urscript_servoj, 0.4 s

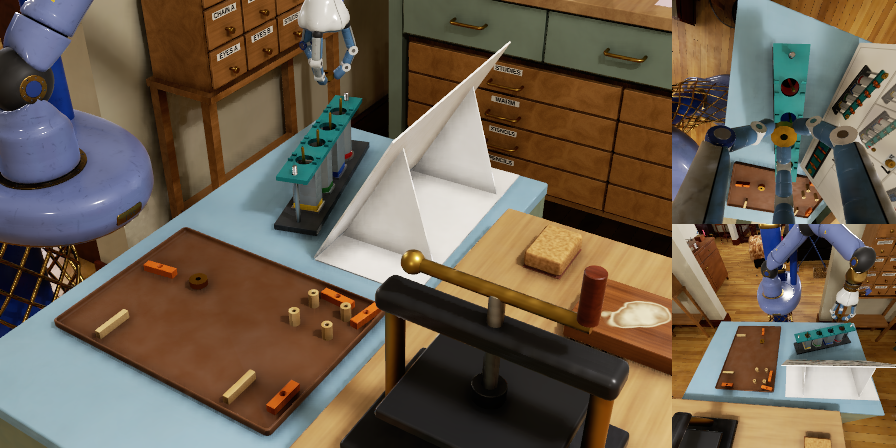R joints -77 41 -50 77 31 76 40, 419 388 1005, 0 -1 -100, 97 -22 1, 24, tips 0 -20 146, 18 10 145, -17 10 146. Torso joints 505. Base. Camera 1264 -802 1660, -48 68 -56, 83 56 -3
servoj([-1.3477, 0.7195, -0.8760, 1.3374, 0.5365, 1.3336, 0.6992])
rq_move(212)
set_thumb([0.000, -0.020, 0.146])
set_index([0.018, 0.010, 0.145])
set_middle([-0.017, 0.010, 0.146])
set_torso([0.505])
set_base([0.000, 0.000, 0.0000])

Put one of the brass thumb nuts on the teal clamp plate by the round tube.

servoj([-1.3322, 0.8568, -0.8115, 1.1177, 0.5890, 1.3854, 0.7243])
rq_move(239)
set_thumb([0.000, -0.011, 0.142])
set_index([0.007, 0.003, 0.140])
set_middle([-0.005, 0.003, 0.140])
set_base([0.000, 0.000, -0.0001])
